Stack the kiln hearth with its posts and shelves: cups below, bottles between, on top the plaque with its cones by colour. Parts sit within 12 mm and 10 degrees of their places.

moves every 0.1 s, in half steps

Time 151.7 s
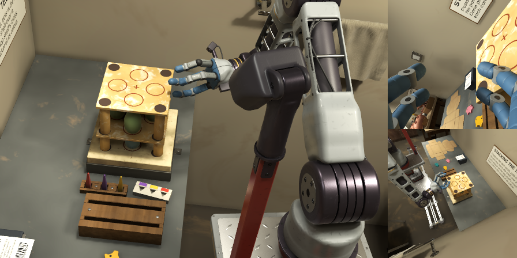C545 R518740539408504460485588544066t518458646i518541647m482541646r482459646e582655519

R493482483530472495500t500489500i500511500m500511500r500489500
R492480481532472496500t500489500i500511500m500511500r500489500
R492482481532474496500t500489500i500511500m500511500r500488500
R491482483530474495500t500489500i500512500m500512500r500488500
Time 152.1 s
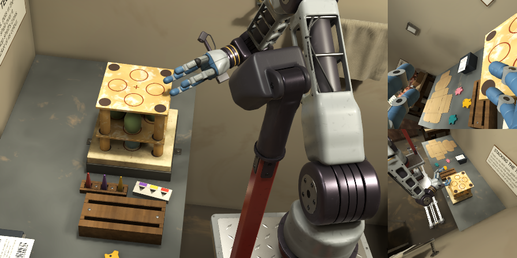C545 R516737534418517445477577559094t518444647i518555647m482555647r482445647e579649515

R491484483530472495500t500491500i500510500m500510500r500490500
R490486481530472495500
R490486481531472494500t500497500
R492486481531474494500t500499500
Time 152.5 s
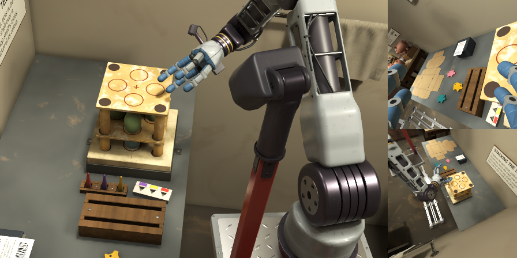C545 R515734530430533436467565569113t518435647i518564647m482564647r482436647e575643509

R490488481530474495500
R492488479530472497500
R490488479532472496500
R492490479531472494500
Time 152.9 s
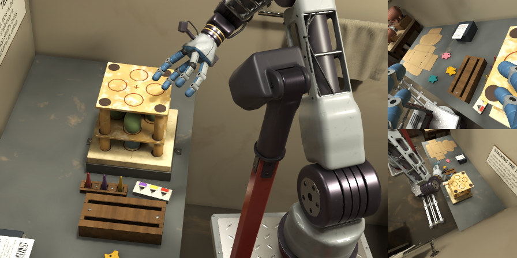C545 R514732526444549433455550574113t518435647i518564647m482564647r482436647e571637502

R492490481530474495500
R490492479530474495500
R490492479531474494500
R490494479531472494500
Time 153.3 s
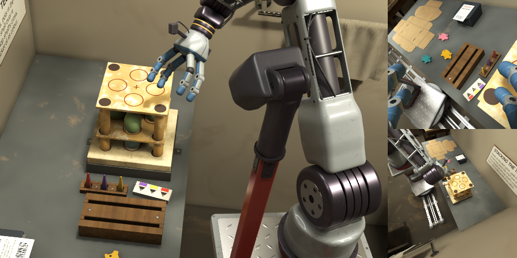C545 R512731523457563436445538574113t518435647i518564647m482564647r482436647e568631494

R492494479530472495500
R492496477530472495500
R492496477531474494500
R492498479531474494500
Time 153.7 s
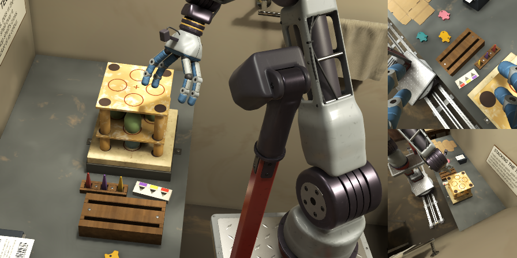C545 R511731518473580446430523568113t518435647i518564647m482564647r482436647e565625485

R492498479530472497500
R492500477530472495500
R492502477531474494500
R492504477531474494500
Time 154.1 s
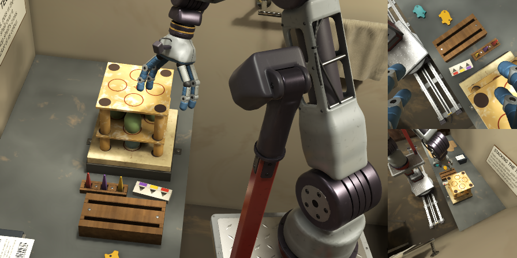C545 R510731514485591460419512557113t518435647i518564647m482564647r482436647e564620475

R492506477532472496500
R490512477530472495500
R492518477530474495500
R492532477530474495500
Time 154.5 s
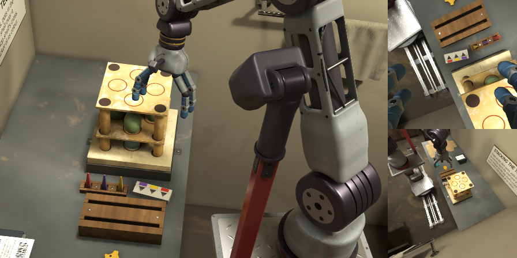C545 R508734510495598479409504542113t518435647i518564647m482564647r482436647e563617467

R494544477532474496500
R492570479528476497500
R495590483522480496500
R496578489514488497500
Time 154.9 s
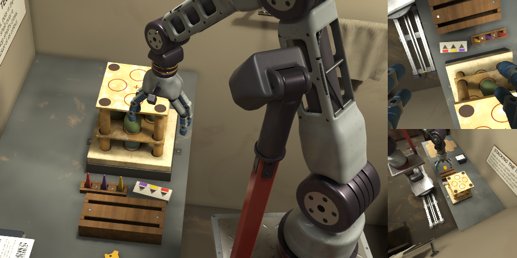C545 R507747506499600497404500526113t518435647i518564647m482564647r482436647e558618464

hold
R500504500
R500500502
hold
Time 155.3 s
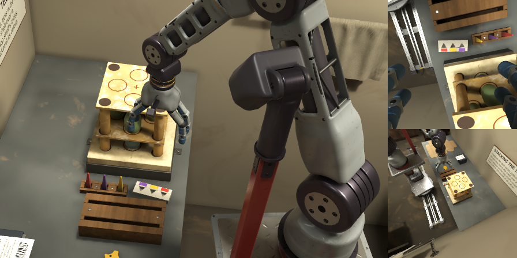C545 R507752506500600500403500524113t518435647i518564647m482564647r482436647e555619465

R502534500
R504580499
R502614500500498498500
R502620500
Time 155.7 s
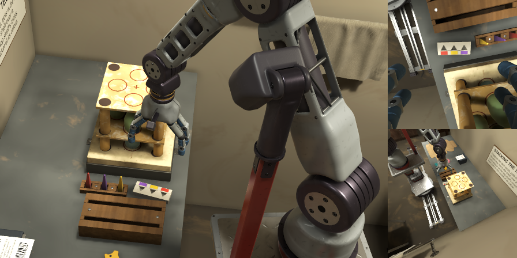C545 R507762506500600500403500525113t518435647i518564647m482564647r482436647e548625471

R500620500
R502620500
R500616500
R500612500
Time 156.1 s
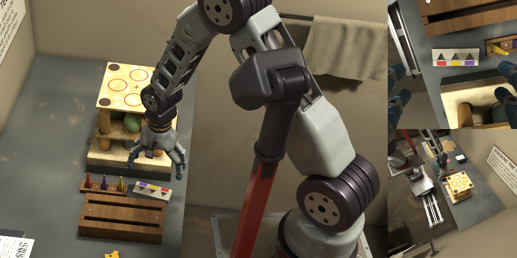C545 R508790506501600500403501524113t518435647i518564647m482564647r482436647e536640481

R500594500
R500568500
R500536500
R500516500
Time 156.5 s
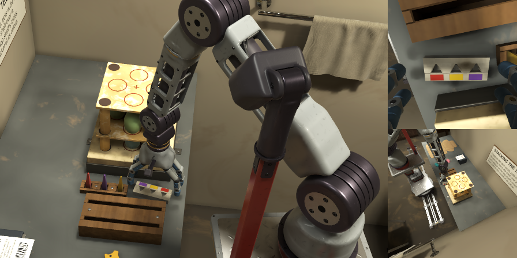C545 R507805506501600500403501524113t518435647i518564647m482564647r482436647e529652487

hold
hold
R502508500500502500500
R502520500
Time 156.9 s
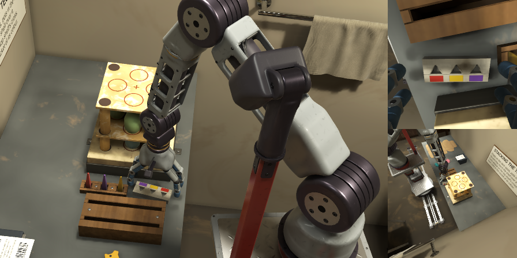C545 R508805506500600500403500524113t518435647i518564647m482564647r482436647e528653487

R502528498500502502500
R500528498
R500526500
R500524500
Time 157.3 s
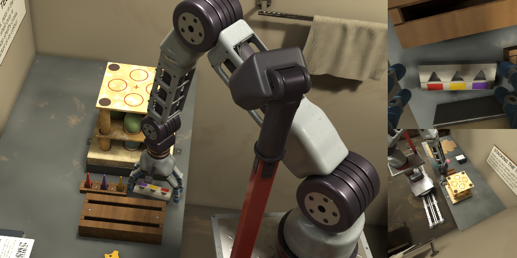C545 R508811506500600500403500525113t518435647i518564647m482564647r482436647e526657489

R500514500
hold
R506500499
R512500498
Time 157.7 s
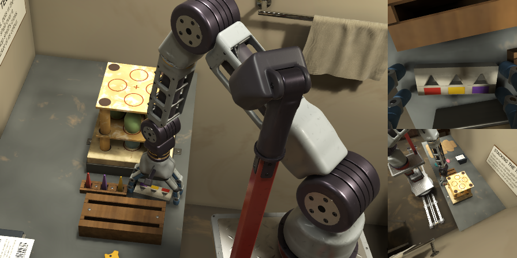C545 R508813506500600500403500525114t518435647i518565647m482565647r482436647e526659490

R516500497
R513500496
R509500496
R502498500
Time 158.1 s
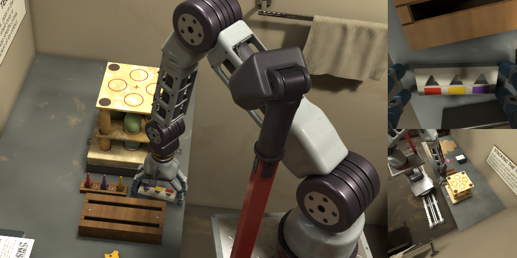C545 R511813505499600500403499525114t518435647i518565647m482565647r482436647e527658491

R492492503
R486488503
R488490502
hold
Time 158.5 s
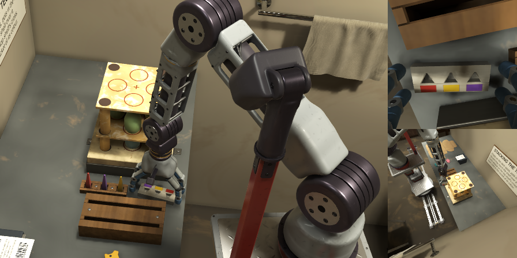C545 R509811505500600500403500525114t518435647i518565647m482565647r482436647e527657490

hold
hold
R504506499
R506514499500500498500t500503500i500499500m500498500r500501500
R506520499t500506500i500495500m500495500r500505500
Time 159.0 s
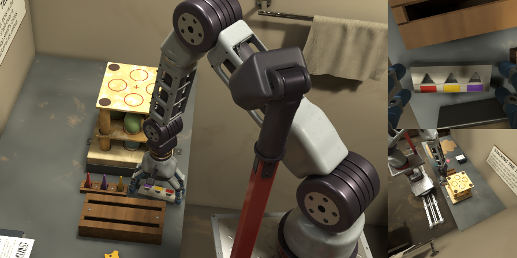C545 R509812505500600500403500525113t518436647i518565647m482565647r482436647e526658490

R502520500t500509500i500492500m500492500r500508500
R500514500t500509500i500490500m500495500r500510500
Ri500495500m500495500r500505500
Rt500498501i500496501m500495501r500504501
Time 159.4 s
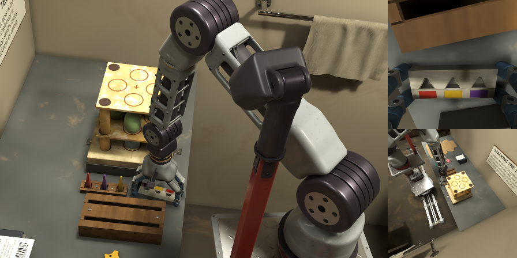C545 R510815505500600500403500525101t518442646i518559646m482559646r482442646e525660491

Rt500504502i500487502m500486502r500512502
Rt500511501i500478501m500478501r500521501
Rt500514501i500477501m500478501r500524501
R502500500t500513501i500479501
R502484500i500479501
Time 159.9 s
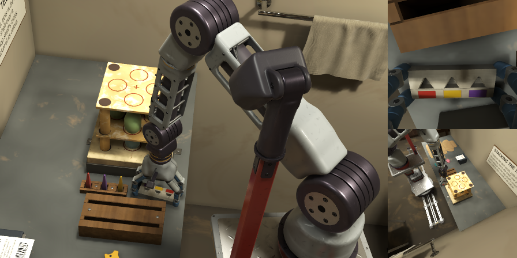C545 R510815505500600500403500525099t518442647i518557647m482557647r482442647e525660491

R500462500m500478501
R498428500
R500404500
R500388500
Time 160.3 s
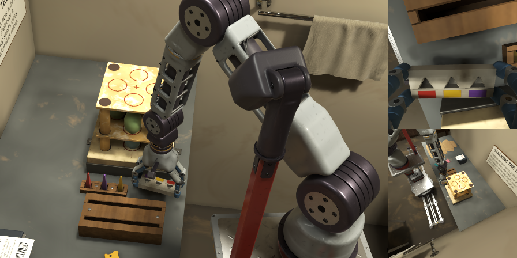C545 R509802505500600500403500525099t518442647i518557647m482557647r482442647e530649486

R500386500
R500384502
R500384502500502500500
R498384509500508500500
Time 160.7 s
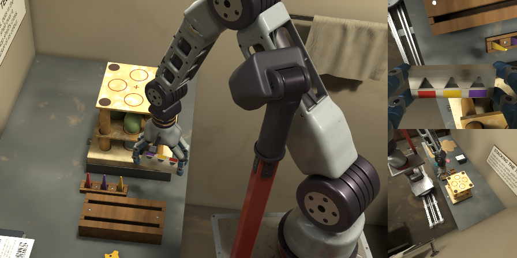C545 R510779505500600500403500525099t518442647i518557647m482557647r482442647e542632477

R493384516500514500500
R489388526500522498500
R486394533500528498500
R481408540498534500500
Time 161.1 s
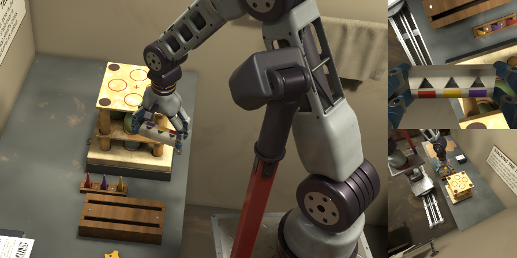C545 R508756510501600500408500539099t518442647i518557647m482557647r482442647e553622468

R482422544500538500500
R480438546500540500500
R480448544500540500500
R480458546500540500500
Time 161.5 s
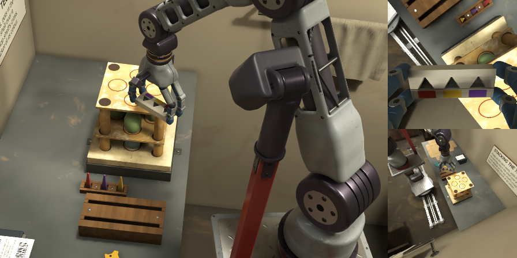C545 R504742519500600500422500562099t518442647i518557647m482557647r482442647e556620468

R482466546500540500500
R482476546500540500500
R480484544500540500500
R480494544500540500500
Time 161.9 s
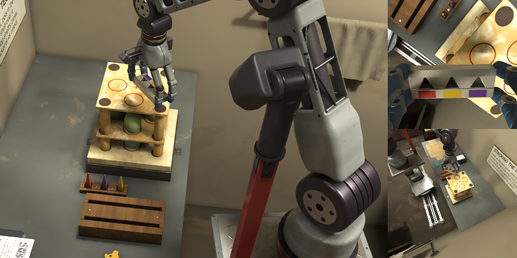C545 R500736528500600499443501582099t518442647i518557647m482557647r482442647e555622472

R480502546500540502500
R480510546500540502500
R480520546502540500500
R480530544502538500500
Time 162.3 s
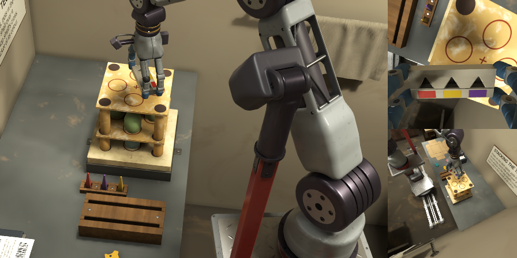C545 R496738538500600500468500595099t518442647i518557647m482557647r482442647e551628478

R482536544500538500500
R482542544500540502500
R482546544500538500500
R485544537500532500500
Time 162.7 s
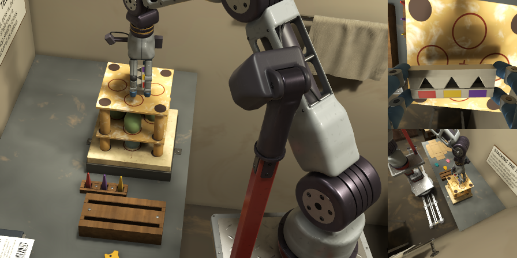C545 R492747547500600500495500600099t518442647i518557647m482557647r482442647e546636486

R489538528500522500500
R494522513502512502500
hold
hold
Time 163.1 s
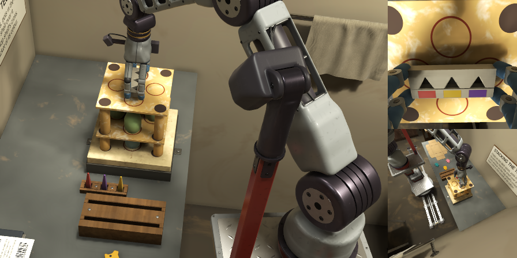C545 R490752551500600500506500600099t518442647i518557647m482557647r482442647e544640490

R500498500500500500500
hold
R500500500
R500506500
R500510500
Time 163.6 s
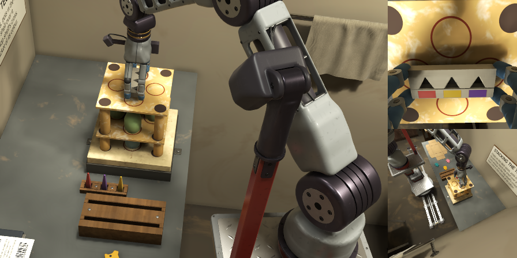C545 R490753551500600500506500600099t518442647i518557647m482557647r482442647e543641490

R500512502
R500512500t500509501i500484501m500484501r500518501
R500508500t500503501i500495501m500495501r500506501
Rt500499500i500501500m500501500r500499500
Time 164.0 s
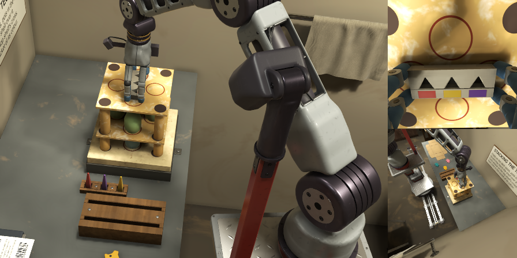C545 R490755551500600500506500600100t518441647i518558647m482558647r482442647e543642490

R500500500500502500500
R500500500t500499500r500499500
Ri500501500m500501500
Rt500497500i500503500m500503500r500497500
Rt500496500i500505500m500505500r500495500
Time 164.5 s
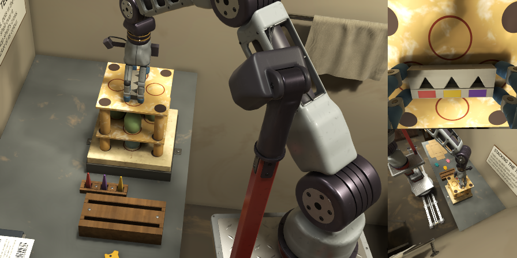C545 R490755551500600500507500600105t518439647i518560647m482560647r482439647e543642490

Rr500496500
Rr500499500
R500488500t500500499
R500470500
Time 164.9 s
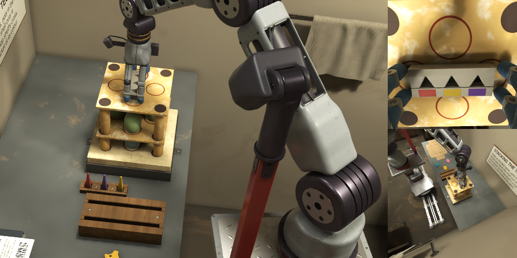C545 R490753551500600500507500600111t518436647i518564647m482563647r482436647e543641490

R500458490
R499456474
R500466465
R498480468t500501500
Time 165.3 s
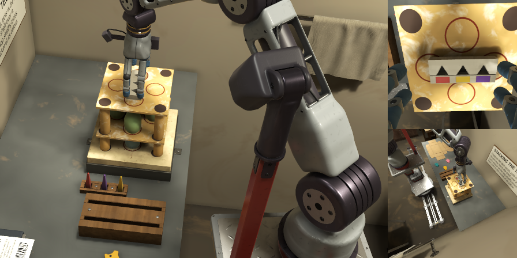C545 R490746546500600500507500600111t518436646i518564647m482564647r482436647e545636486

R499494474t500504500i500497500m500497500r500503500
R500498476t500508500i500493500m500493500r500507500
R500500478500498500500t500510500i500490500m500490500r500510500
R498500478t500509500i500489500m500489500r500511500
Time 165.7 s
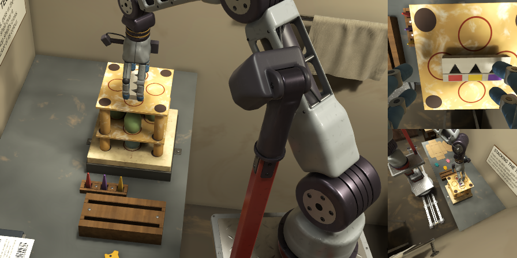C545 R490745541500600500506500600094t518446646i518556647m482555647r482445647e546633483

R498500476t500506500i500489500m500489500r500511500
R500502476t500505500i500489500m500489500r500511500
R500504478t500505500i500489500m500489500r500511500
R500504478t500506500i500489500m500489500r500511500
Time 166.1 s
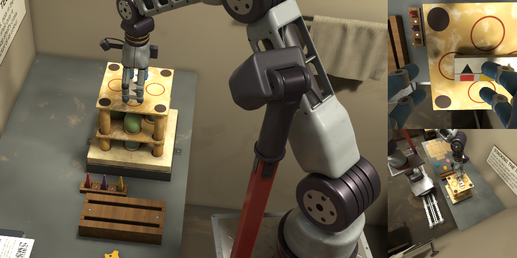C545 R490745536500600500506500600073t518453646i518542647m482542647r482458647e546632480

R498506478t500508500i500489500m500489500r500512500
R498504478t500508500i500488500m500488500r500512500
R500506478t500508500i500488500m500488500r500512500
R500504478t500509500i500488500m500488500r500512500
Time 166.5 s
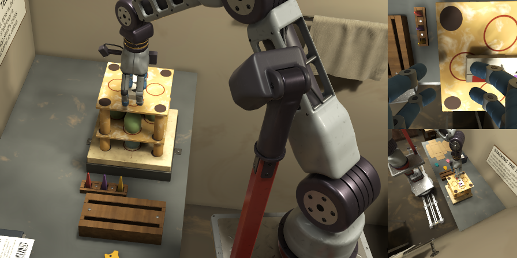C545 R490746531500600500506500600050t518463646i518528647m482528647r482472647e546630478

R498506478t500510500i500488500m500488500r500512500
R500506478t500511500i500489500m500489500r500511500
R500506476t500511500i500494500m500494500r500505500
R500506478t500511500i500496500m500496500r500504500
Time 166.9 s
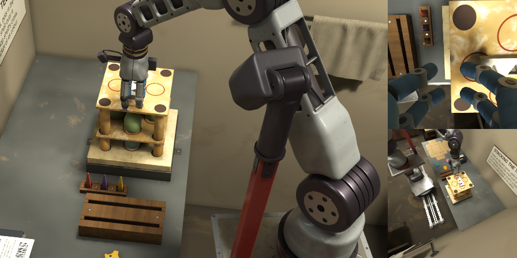C545 R490748527500600500506500600025t518476646i518517647m482517647r482483647e546629476

R498508478t500505500i500498499m500498499r500502499
R498508480t500503499i500492497m500492497r500508497
R498508478t500501500i500499500m500499500r500501500
R500508478500498500500t500504501r500499501
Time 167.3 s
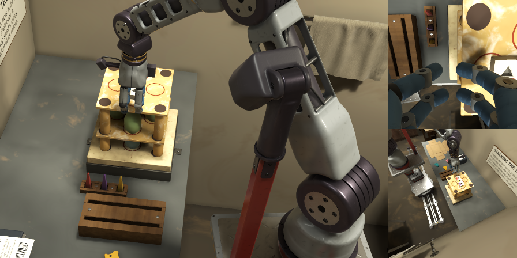C545 R489749522500600500506500600016t518481646i518513646m482513646r482487646e545628474

R500508478t500504499i500496499m500496499r500504499
R500510480t500501500i500502500m500502500r500498500
R500512480t500501500i500501500m500501500r500499500
R498512480i500503501m500504501r500497501
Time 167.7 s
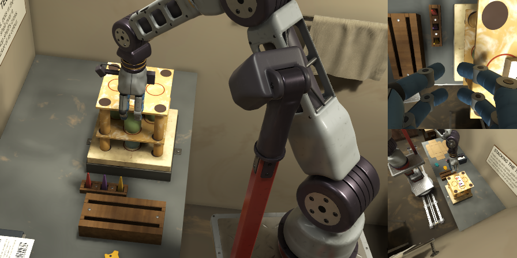C545 R489751518500600500505500600014t518484646i518514646m482514646r482486646e545628472

R498512480i500502501m500502501r500498501
R499512482
R499514482
R499514482
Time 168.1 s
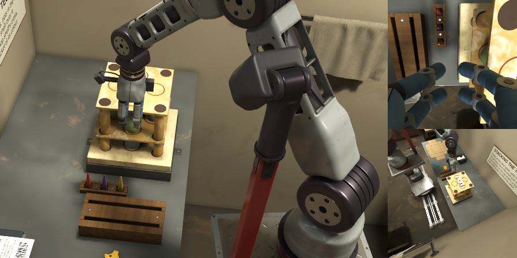C545 R489754514500600500505500600015t518485646i518515647m482516647r482485647e544628471

R501516482
R501516484
R499520484
R499524482
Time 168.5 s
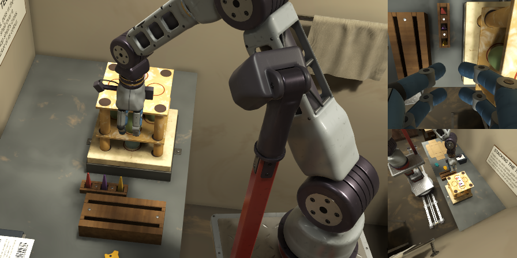C545 R489758511500600500505500600015t518485646i518515647m482516647r482485647e543628470

R500542478
R499564474
R497588474
R499606482
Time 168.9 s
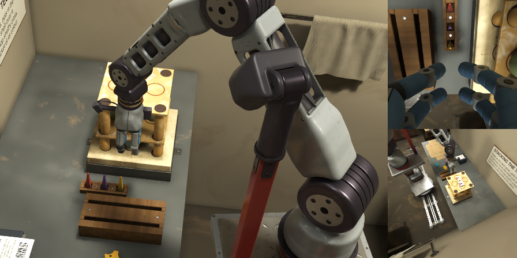C545 R489769506500600500505500600015t518485646i518515647m482516647r482485647e537633472

R499612492
R502610498
R500592500
R500570502
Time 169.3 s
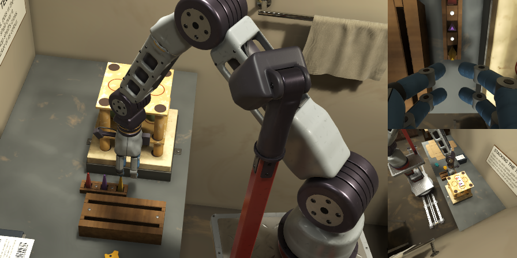C545 R489793505500600500505500600015t518485646i518515647m482516647r482485647e527646478

R500540500
R500516500
hold
hold
R502502500
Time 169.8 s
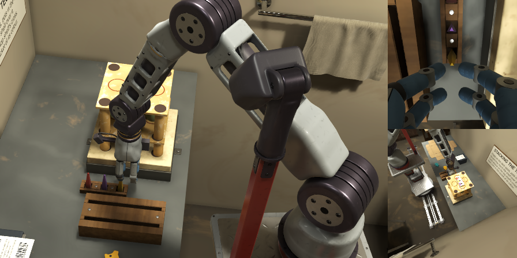C545 R489796506500600500505500600015t518485646i518515647m482516647r482485647e525650480

R502510500
R502520500498502500500
R500528500
R500532500500502500500
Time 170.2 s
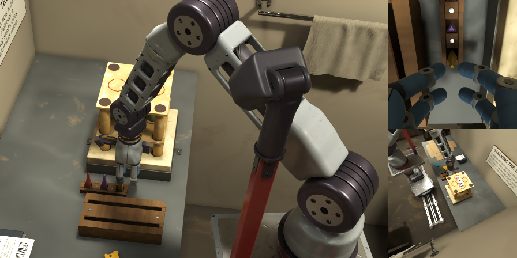C545 R489800505500600499506501600015t518485646i518515647m482516647r482485647e523652481

R500532498
R500526500
R500516500
Rt500501500i500498500m500498500r500502500
